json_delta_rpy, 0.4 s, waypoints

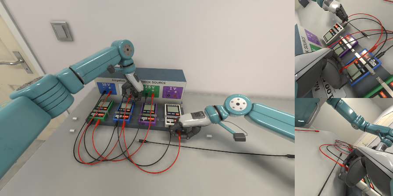R 458 -81 33, -9 34 -94, 0 94 34, 0, tips 18 36 106, 19 56 107, 6 45 62. L 607 139 84, -5 44 -90, 1 90 44, 0, tips 18 -37 106, 19 -56 107, 6 -45 63. Base. Head 6 38. Camera 194 9 421, 79 8 -61, 10 -100 0

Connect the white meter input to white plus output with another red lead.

{"right": {"position": {"x": 9.5, "y": 0.1, "z": -0.3}, "rotation": {"roll": 0.2, "pitch": 0.4, "yaw": -0.5}, "thumb": {"thumb_x": 1.2, "thumb_y": 12.0, "thumb_z": -5.4}, "index": {"index_x": 3.2, "index_y": -12.8, "index_z": -8.7}, "middle": {"middle_x": 0.0, "middle_y": -0.5, "middle_z": 0.4}}, "left": {"position": {"x": 10.0, "y": 0.6, "z": -0.7}, "rotation": {"roll": 0.3, "pitch": -3.1, "yaw": -0.8}, "thumb": {"thumb_x": 1.1, "thumb_y": -11.1, "thumb_z": -5.7}, "index": {"index_x": 2.4, "index_y": 13.9, "index_z": -10.0}, "middle": {"middle_x": 0.0, "middle_y": 0.9, "middle_z": -0.1}}, "base": {"forward": -0.2, "left": -0.2, "turn_left": 0.0}}
